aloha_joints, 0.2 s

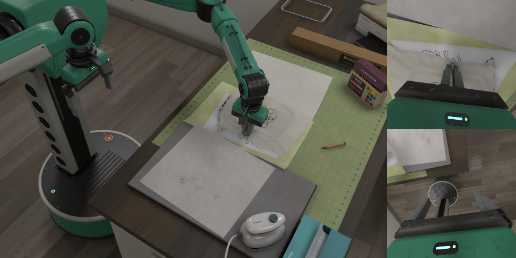R joints 122 54 -95 114 -64 101 -118, 472 -250 337, 0 0 -100, 0 -100 0, 110. L joints 86 18 -100 58 92 -78 -49, 749 133 15, 0 1 -100, -100 -1 0, 7. Torso joints 674. Camera 1073 -708 1015, -36 56 -75, 84 54 0
[1.498, 0.307, -1.752, 1.013, 1.610, -1.362, -0.853, 0.06, 2.138, 0.938, -1.661, 1.997, -1.112, 1.763, -2.052, 1.00, 0.674]

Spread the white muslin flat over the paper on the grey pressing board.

[1.496, 0.304, -1.752, 1.009, 1.610, -1.361, -0.861, 0.02, 2.137, 0.937, -1.661, 1.995, -1.113, 1.764, -2.053, 1.00, 0.673]
